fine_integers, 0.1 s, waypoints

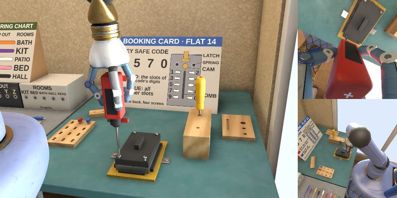R 320 -171 960, 3 -3 -100, -2 -100 3, 42, tips 0 -29 145, 28 16 146, -21 15 144. Base. Camera -249 -402 1197, 90 23 -36, 24 -97 -4
32047,-17114,95991,31129,-311,470,4230,0,-2859,14482,2847,1576,14618,-2141,1530,14435,0,0,0

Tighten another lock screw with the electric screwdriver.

32049,-17110,95621,31173,-348,385,2780,0,-55,13069,-1091,-653,12114,1045,-619,12243,-5,36,-1
